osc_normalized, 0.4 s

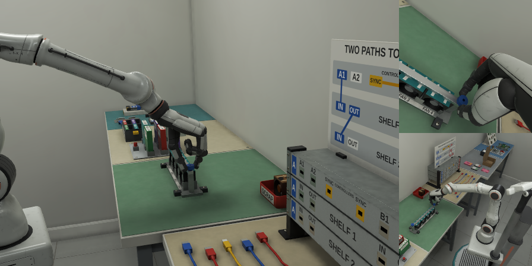R 618 -88 102, 4 0 -100, 98 -21 4, 7, tips 15 46 177, 27 85 178, 9 63 99, -14 59 88, -31 58 80. Base. Camera 120 -1239 530, 41 88 -25, 90 -43 -4

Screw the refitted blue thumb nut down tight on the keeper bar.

[0.000, 0.000, 0.000, 0.000, 0.000, 0.000, 0.85, -0.013, -0.104, 0.019, -0.021, 0.100, 0.024, 0.000, 0.000, 0.000, 0.000, 0.000, 0.000, 0.000, 0.000, 0.000, 0.000, 0.000, 0.000]
